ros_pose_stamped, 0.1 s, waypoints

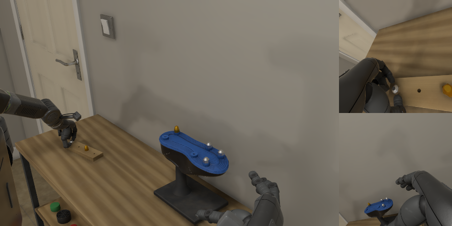R 461 -98 356, -21 95 -22, 93 27 25, 96, tips 15 -12 123, 21 106 124, 4 106 125, -13 107 122, -28 104 102. L 161 836 11, -1 0 -100, -40 -92 0, 15, tips 18 -26 106, 17 -68 107, 7 -44 74, -10 -40 66, -21 -39 59. Base. Camera 246 -622 785, 20 88 -43, 97 -24 -6
right_pose: {position: {x: 0.4609, y: -0.0984, z: 0.3565}, orientation: {x: -0.406, y: -0.668, z: -0.450, w: 0.433}}
right_gripper: {position: 0.0960}
right_thumb: {thumb_x: 0.0150, thumb_y: -0.0120, thumb_z: 0.1231}
right_index: {index_x: 0.0211, index_y: 0.1057, index_z: 0.1242}
right_middle: {middle_x: 0.0040, middle_y: 0.1063, middle_z: 0.1253}
right_ring: {ring_x: -0.0125, ring_y: 0.1067, ring_z: 0.1216}
right_little: {little_x: -0.0281, little_y: 0.1044, little_z: 0.1022}
left_pose: {position: {x: 0.1614, y: 0.8361, z: 0.0114}, orientation: {x: 0.979, y: -0.205, z: -0.003, w: 0.001}}
left_gripper: {position: 0.0148}
left_thumb: {thumb_x: 0.0176, thumb_y: -0.0260, thumb_z: 0.1063}
left_index: {index_x: 0.0173, index_y: -0.0680, index_z: 0.1070}
left_middle: {middle_x: 0.0066, middle_y: -0.0436, middle_z: 0.0745}
left_ring: {ring_x: -0.0097, ring_y: -0.0398, ring_z: 0.0655}
left_little: {little_x: -0.0209, little_y: -0.0395, little_z: 0.0593}
base: {forward: 0.0000, left: 0.0000, turn_left: 0.000}

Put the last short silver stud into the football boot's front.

right_pose: {position: {x: 0.4614, y: -0.0983, z: 0.3564}, orientation: {x: -0.406, y: -0.667, z: -0.451, w: 0.433}}
left_pose: {position: {x: 0.1615, y: 0.8359, z: 0.0109}, orientation: {x: 0.979, y: -0.205, z: 0.001, w: 0.000}}
left_gripper: {position: 0.0083}
left_thumb: {thumb_x: 0.0176, thumb_y: -0.0307, thumb_z: 0.1063}
left_index: {index_x: 0.0173, index_y: -0.0641, index_z: 0.1079}
left_middle: {middle_x: 0.0066, middle_y: -0.0437, middle_z: 0.0737}
left_little: {little_x: -0.0206, little_y: -0.0395, little_z: 0.0595}
base: {forward: -0.0006, left: 0.0000, turn_left: 0.000}
